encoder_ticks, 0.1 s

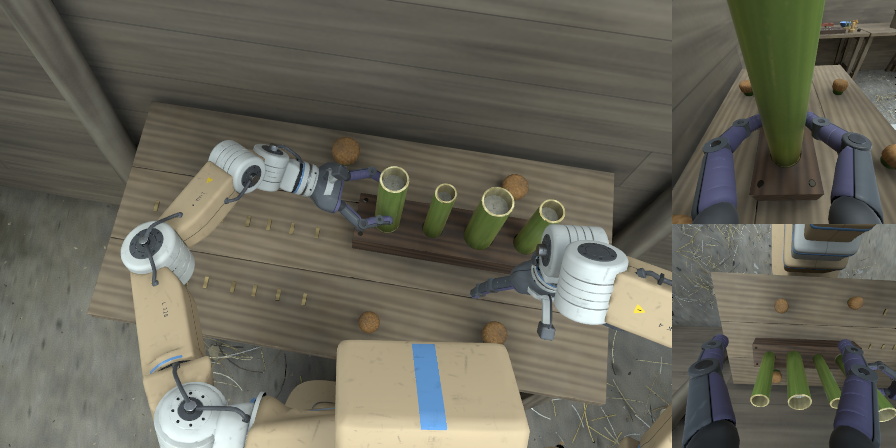R joints 148 20 -108 115 -68 47 96, 307 -156 1045, 0 0 -100, 0 100 0, 126, tips 0 -74 146, 0 74 147. L joints 71 33 -71 68 -48 39 131, 490 72 897, 1 -94 -35, -100 -1 0, 42, tips 0 29 145, 0 -29 146. Torso joints 420. Base. Camera -6 85 2091, 35 6 -94, 17 -99 0
3726,2275,821,3362,1270,2582,3146,126,0,-74,146,0,74,147,2853,2420,1239,2822,1497,2493,3535,42,0,29,145,0,-29,146,420,0,0,2048

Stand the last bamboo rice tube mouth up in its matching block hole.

3726,2275,821,3362,1270,2582,3146,126,0,-74,146,0,74,147,2837,2407,1224,2792,1509,2503,3508,28,0,-4,132,0,17,122,420,0,0,2048
